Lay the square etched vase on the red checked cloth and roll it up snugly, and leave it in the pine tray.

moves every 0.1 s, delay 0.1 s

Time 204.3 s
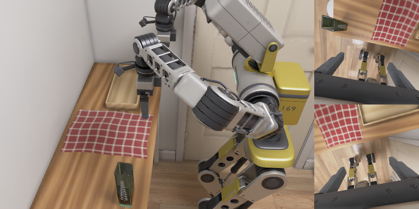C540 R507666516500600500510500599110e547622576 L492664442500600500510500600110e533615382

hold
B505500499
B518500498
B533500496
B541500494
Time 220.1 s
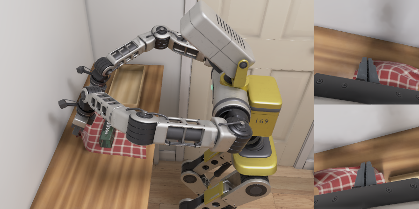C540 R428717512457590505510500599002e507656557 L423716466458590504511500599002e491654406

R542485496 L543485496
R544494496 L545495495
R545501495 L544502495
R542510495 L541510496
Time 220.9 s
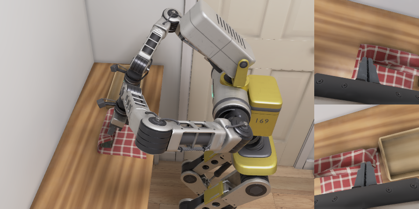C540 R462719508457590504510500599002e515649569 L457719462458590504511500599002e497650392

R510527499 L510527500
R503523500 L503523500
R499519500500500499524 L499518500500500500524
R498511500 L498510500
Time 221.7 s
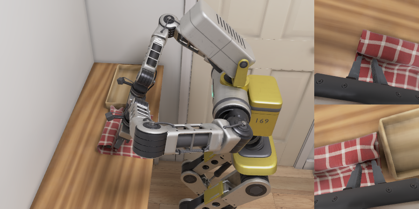C540 R465731508458591505510500599026e512655568 L460731462458591504510500599026e495654394

R505478499 L505479500
R505476500500501500500 L504476499500499499500
R502480502499503499500 L502479498501496498500
R497486504495510496500 L497485496504489495500
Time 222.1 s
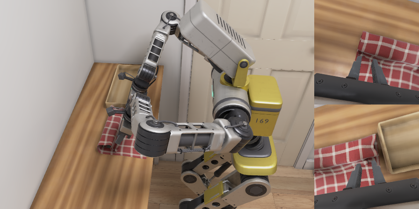C540 R467723508458591505511500599026e515650570 L462723462459591504509500600026e497649392

R493492505491519493540 L492491495507481492540
R491497506489526491540e499502499 L489497494509474489540e499503500
R489500506487531489540 L488501495511470487540e498505501
R489501504486532489540 L488502497511468486536
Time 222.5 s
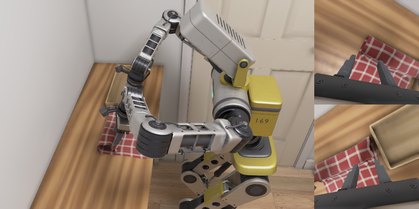C540 R464720510470595503542510590066e515651570 L459719459470595503477489597079e497651391

R490503502486531489536 L489502499511469486500
R491502498487530489500 L491502503511470487500
R491502494487530490500 L492502507511470487500
R491503490486531490500 L494503510511469487500
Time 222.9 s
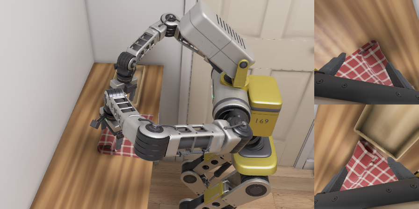C540 R459720510486599493581515557102e512656569 L454720460488599510433484572102e495655392

R491504488486531489500 L494504513511469487500
R492504486487530489500e494508494 L495505514511470487500e495507506
R493504487488528490500e496506496 L495504513510472488500
R494504490490523492500 L496503511508477490500
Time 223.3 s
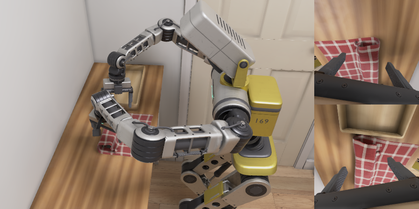C540 R456722505496597477599507512102e510660567 L452722465500597523405492532102e493658395

R495503492492518494500 L497502509507483492500
R497501495496510497500 L498502505504490496500
hold
hold
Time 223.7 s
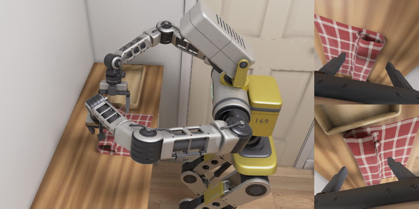C540 R454723502497595469599500489102e509662566 L450723469503595532400500509102e493660395

hold
R500514500 L500513500
R500526500 L500526500
R499528500 L500528500
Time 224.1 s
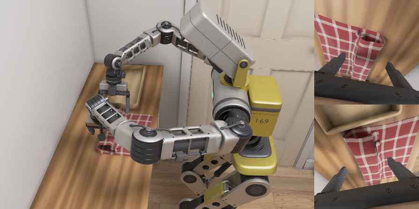C540 R454727502497595469599500490102e509664566 L450727469503595532400500510102e492663395

R499519500499500500460 L500520500500500500460
R500510500499500500460 L500510500500500500460
R501503500500500500460 L500503500500500500460
R500501500500500500460 L500500500500500500460
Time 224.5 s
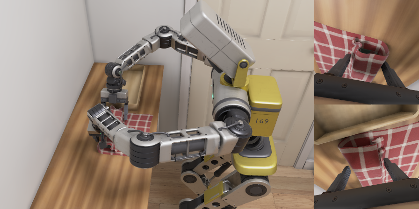C540 R454734502497595468599500490060e508667566 L450734469503595531400500510054e491666395

R500500500500500500460 L500500500500500500490
R500500500500500500490 L499500500500500500490
R500500500501500502490 L500499500500500502490
R501499500501500509490 L501498499501500510490
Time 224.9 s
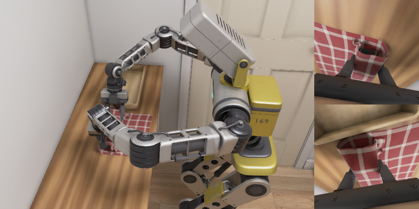C540 R454734502497595469599500489052e508667567 L450734469503595532401500510052e491665395

R502498501502500518500 L501497499502500518500
R503497501503500526500 L503497499502500526500
R503497501504500530500e514475512 L503497498502499530500e514475484
R505499501503500528500 L505498498503500528500
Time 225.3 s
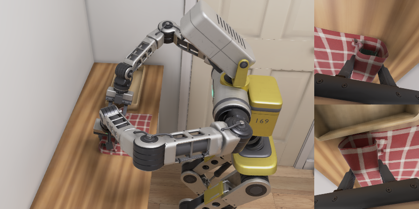C540 R455732502468590472595530490052e514659573 L451732468474591534405470510052e496658388

R505500501503500524500 L505500499502501524500
R504501501503500523500 L505501499502500523500e503524484
R503501500503500523500 L504501499502500523500e502537482
R503501500502500520510 L502501499502500520510
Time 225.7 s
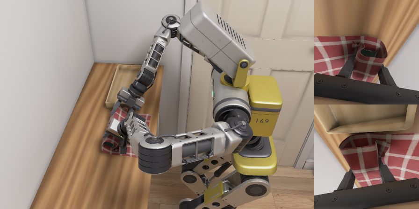C540 R457731502437573475577563493052e516662577 L454731468443573538423437508052e498665381

R501502500501500512508 L500502500501500512508
hold
hold
R500502501500501498500 L500502499499500498500
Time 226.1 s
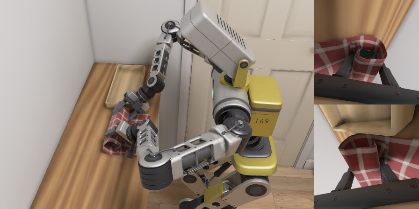C540 R458731501427563475567574493060e516666578 L455731468433563539434426507060e498670380

R506500500499501489500 L506501498498500489500
R513499499499500480514 L513499497497500480514
R519495498498500476500 L519496498497500475500
R520493498497500473529 L520493498497499474534
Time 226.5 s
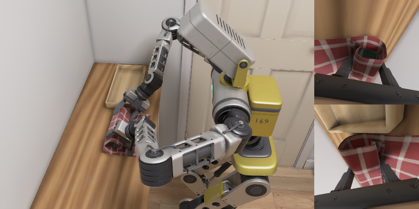C540 R462731501441576475580559492074e518658577 L459731467448577537420441509074e499661381

R516490498497500473500e502489498 L516490498497499473500
R510489497498500473500e497501497 L510488496497500473500
R500490495500501473500 L499485489498500474500
R491490489503501476500 L490483477498500477500
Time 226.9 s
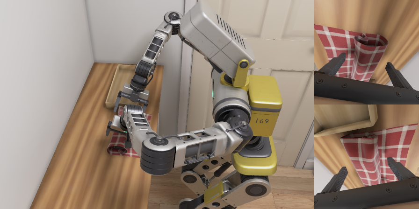C540 R468727501475593472597523490102e516656574 L464726466481593533403477510102e500656383

R492493481508501482500 L488482461499500482500
R497497475512500488500 L490482449499501489500e515501478
R498499472514500494500 L489483444500501495500
R498501475514501497500 L488485446
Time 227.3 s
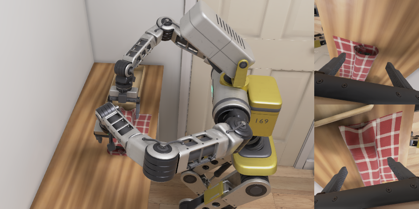C540 R465724491498599485600500490102e506654554 L459718447503595532401499510102e505658374

R498502481511501499500 L490489454
R498502488507500500500 L492492466
R499501495 L496497483
R499501499501500500500
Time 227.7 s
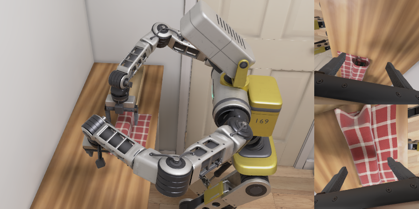C540 R464725484500600500599500490102e503654543 L455713430503595532401500511102e511660368

hold
L500500500
R500502500
R500510500
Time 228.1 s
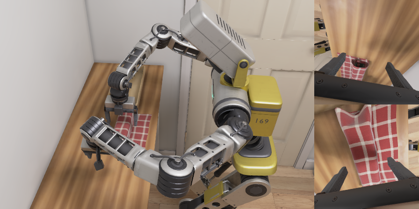C540 R464725484500600500599500490102e503654542 L455713429503595532401500511102e511660368

R500518500
R499520500
R498517500500500500460
R498510500500500500460
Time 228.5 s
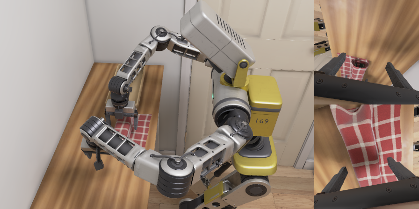C540 R464732484500600500599500490102e502658542 L455713429503595532401500511102e511659368

R499504500500500500460
R500500500500500500460
R500499500500500500490
R500500500500500500490
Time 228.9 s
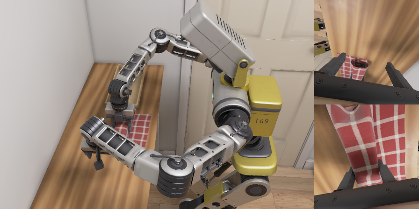C540 R463734484500600500599500490052e502659542 L455713429503595532401500511102e511659368

R500499500500500503490
R501498500501500511490
R502497500502500519500
R504496500503500527500
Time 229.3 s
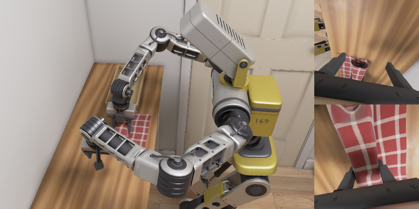C540 R464733484489599501599511490052e503654543 L455713429503595532401500511102e511659368

R505496500504500531500e512465490
R506498500504500532500
R506499500503500531500
R505500500503500528500
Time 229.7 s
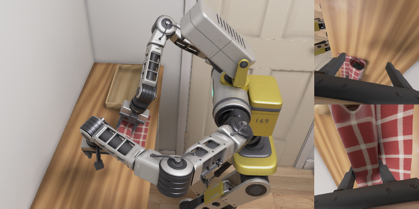C540 R466731484446584506584554492052e508641536 L455713429503595532401500511102e510659368

R503501500502500522510
R501501499501500512508
hold
hold
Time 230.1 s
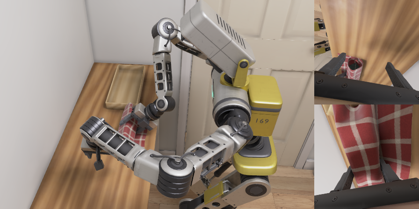C540 R468731484426567507567574494060e507642529 L455713429503595532401500511102e510659368

R501500500500501498500 L500500500
R507499500499501489500
R513498499498500480514
R517495499497500476500
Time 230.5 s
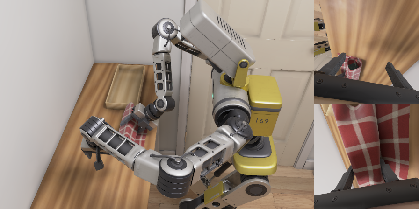C540 R470731484434575508574566492060e508640534 L455713429503595532401500511102e510659368

R519493498497500474537
R516490498497500473500
R511490498497500472500
R500491500497500473500
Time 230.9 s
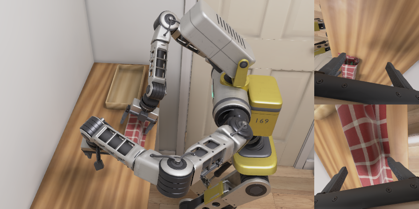C540 R477727483468595504594533490102e509642543 L455713429503595532401500511102e510659368

R493495501498500476500
R494509500498499483500
R498522499499499490500
R499524501500500496500
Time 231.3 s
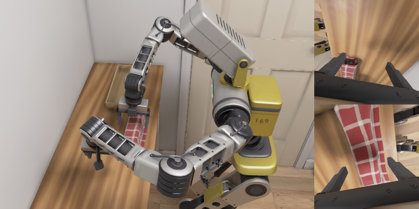C540 R475728483498600500599502490102e504651545 L455713429503595532401500511102e510659368

R498518501500500499460
R498510500500500501460
R499503500500500501460
R500500500500500500490
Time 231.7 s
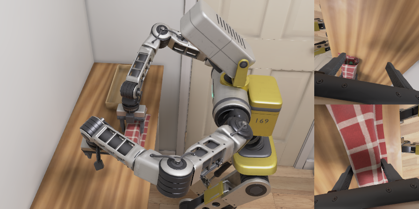C540 R474735483500600500599500490053e503654544 L455713429503595532401500511102e510659368

R500499500500500502490
R501498500501500510490e505485498
R502497500502500519490
R503496500503500527500
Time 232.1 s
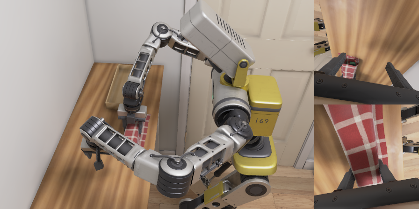C540 R475735483490599501599510490052e505649543 L455713429503595532401500511102e510660368

R503496500504500532500
R504497500504500533500
R505498500503500532500
R504499500503500528500
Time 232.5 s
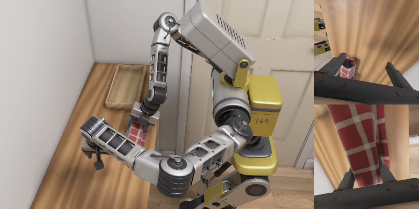C540 R477732483446584506584554492052e510637531 L455713429503595532401500511102e510659368

R502500499502500522510e495511474
R501501499501500512508
hold
hold
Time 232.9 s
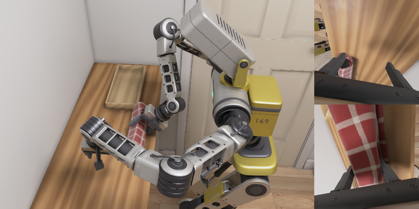C540 R478732483426567507566575494060e509639524 L455713429503595532401500511102e510659368

R501502500500501497500
R508500500499501489500
R516497499498501480514
R520494498498500475500
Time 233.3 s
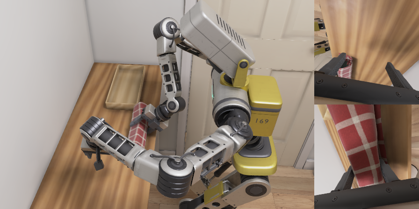C540 R481732483434575507574567492065e510638529 L455713429503595532401500511102e510660368

R520492498497500473528
R517491498497500473500
R511490498497500473500
R499490499497500473500
